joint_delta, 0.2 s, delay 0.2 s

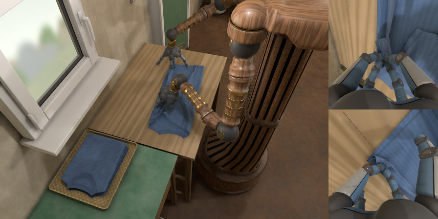R joints 63 58 -113 99 53 -76 -48, 575 -283 817, 0 0 -100, -10 100 0, 0, tips 0 -8 179, 115 0 177, -1 12 179, -124 0 174. L joints -77 -25 42 120 -1 -79 94, 526 141 845, 47 0 -88, -53 -80 -28, 5, tips 0 11 179, 12 -1 179, -1 -13 179, -13 0 179. Torso joints 501. Base. Camera 98 1173 2135, 24 -59 -77, -95 -31 -6

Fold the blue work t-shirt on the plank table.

R503496494499495504500500t500533475i501500500m501456463r495500497 L519481458500473535556495t500468476i455501462m500543463r542501463 B500500500
